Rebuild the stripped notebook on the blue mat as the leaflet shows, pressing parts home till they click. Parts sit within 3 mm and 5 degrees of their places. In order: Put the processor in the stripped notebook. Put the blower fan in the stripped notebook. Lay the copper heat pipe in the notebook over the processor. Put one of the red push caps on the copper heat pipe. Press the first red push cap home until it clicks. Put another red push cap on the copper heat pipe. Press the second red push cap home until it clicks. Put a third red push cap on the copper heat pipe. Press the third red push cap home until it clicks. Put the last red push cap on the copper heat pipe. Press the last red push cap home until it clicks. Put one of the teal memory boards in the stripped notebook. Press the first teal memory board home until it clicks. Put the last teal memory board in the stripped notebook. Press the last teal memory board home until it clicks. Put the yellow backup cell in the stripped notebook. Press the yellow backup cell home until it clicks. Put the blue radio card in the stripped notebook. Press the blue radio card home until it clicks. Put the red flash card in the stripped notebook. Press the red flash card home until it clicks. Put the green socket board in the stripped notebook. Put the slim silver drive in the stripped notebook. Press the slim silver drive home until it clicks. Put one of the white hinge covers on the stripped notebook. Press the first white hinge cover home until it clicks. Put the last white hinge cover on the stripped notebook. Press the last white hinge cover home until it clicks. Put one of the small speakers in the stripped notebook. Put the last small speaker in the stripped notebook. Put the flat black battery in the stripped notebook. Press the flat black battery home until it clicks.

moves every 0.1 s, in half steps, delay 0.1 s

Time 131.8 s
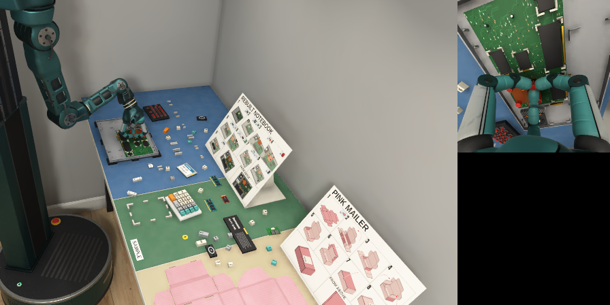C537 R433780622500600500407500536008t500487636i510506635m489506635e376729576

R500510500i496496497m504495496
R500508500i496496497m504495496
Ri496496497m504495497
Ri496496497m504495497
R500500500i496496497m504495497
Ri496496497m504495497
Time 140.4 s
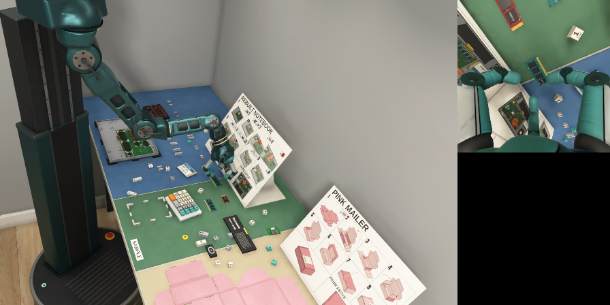C537 R531777569500600500415500553047t500468636i528516636m473516636e454716556

R498508500
R500506500
hold
R500502498
hold
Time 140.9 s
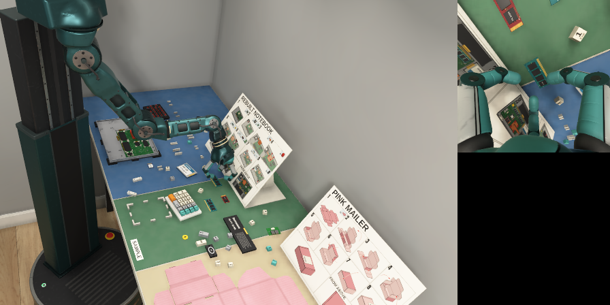C537 R531779569500600500416500553047t500468636i528516636m473516636e454716556

hold
hold
R500518500
R500536498
R500540498
R500530498
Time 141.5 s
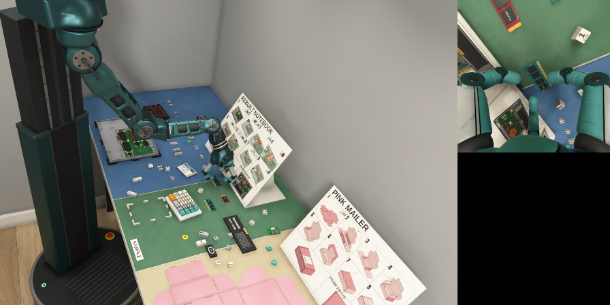C537 R530783569500600500415500553047t500468636i528516636m473516636e454716556

R500518500
R500508500
R500504500
hold
Rt500499500
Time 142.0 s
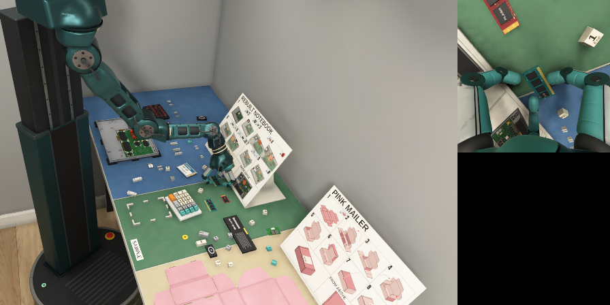C537 R530787569500600500415500553047t500468636i528516636m473516636e455715556

hold
Rt500502501i498499501m502499501
Rt500508501i493496501m507496501
Rt500511500i490494500m510494500
Rt500508500i493496500m507496500
R498506500500500500500t500500498i497498498m501499498
Rt500501497i495497497m502499497
